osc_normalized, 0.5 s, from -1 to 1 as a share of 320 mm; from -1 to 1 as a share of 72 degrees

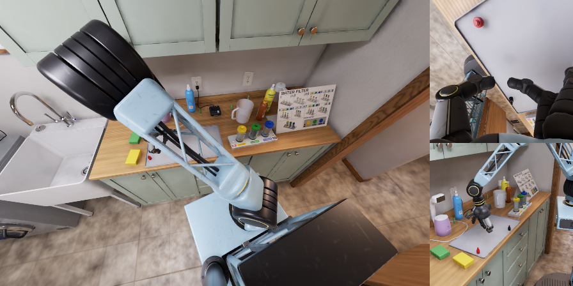R 585 261 1008, -13 -14 -98, 74 -67 -1, 22, tips 0 -24 158, 30 125 157, 0 22 160, -30 124 157. Camera 6 173 1732, 53 -24 -81, -41 -91 0

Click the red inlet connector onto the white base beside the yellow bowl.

[0.056, 0.306, -0.111, -0.019, 0.001, -0.044, 0.71, 0.000, 0.000, 0.000, 0.000, 0.000, 0.000, 0.000, 0.000, 0.000, 0.000, 0.000, 0.000]
